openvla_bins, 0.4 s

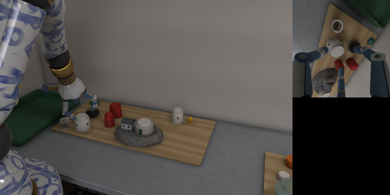R -244 40 1017, 11 67 74, 47 -69 55, 75, tips 0 -46 147, 40 23 147, -40 23 147. Base. Camera 571, -2 -90 -44

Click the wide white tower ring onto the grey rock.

128 157 142 128 128 128 108 128 132 128 124 127 128 132 127 128 128 128 128
